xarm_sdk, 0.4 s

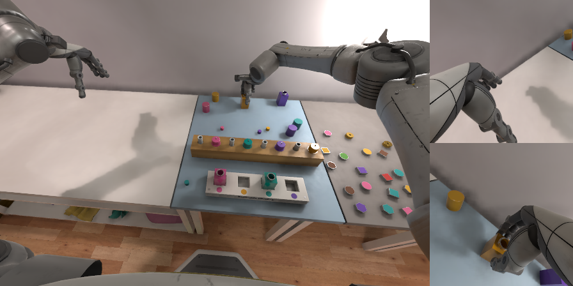R 824 -88 53, 0 0 -100, 100 10 0, 42, tips 14 21 134, 26 79 135, 6 79 135, -11 43 71. L 608 441 235, 0 0 -100, -100 0 0, 104, tips 9 10 133, 25 -112 135, 6 -113 135, -11 -113 131. Base. Camera 133 8 538, 64 5 -77, 7 -100 0
right.set_servo_cartesian([823.7, -88.5, 52.5, 179.9, -0.1, 95.7])
right.set_gripper_position(343)
right.move_thumb(13.7, 20.9, 133.9)
right.move_index(25.8, 79.1, 135.3)
right.move_middle(6.5, 78.7, 135.5)
right.move_ring(-10.7, 43.3, 71.0)
left.set_servo_cartesian([608.3, 440.6, 234.6, 179.9, -0.1, -90.0])
left.set_gripper_position(850)
left.move_thumb(8.8, 9.9, 133.1)
left.move_index(24.9, -112.5, 134.8)
left.move_middle(6.5, -112.6, 135.3)
left.move_ring(-11.4, -113.2, 131.3)
base.move(0.0, 0.0, 0.0)

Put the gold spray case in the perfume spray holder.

right.set_servo_cartesian([823.4, -87.8, 50.8, 179.9, -0.1, 95.7])
right.set_gripper_position(238)
right.move_thumb(15.0, 26.9, 133.9)
right.move_index(25.8, 71.1, 135.3)
right.move_middle(6.5, 70.9, 135.4)
right.move_ring(-10.7, 43.5, 70.8)
left.set_servo_cartesian([608.2, 440.5, 234.6, 179.9, -0.1, -90.0])
base.move(0.0, 0.2, 0.0)
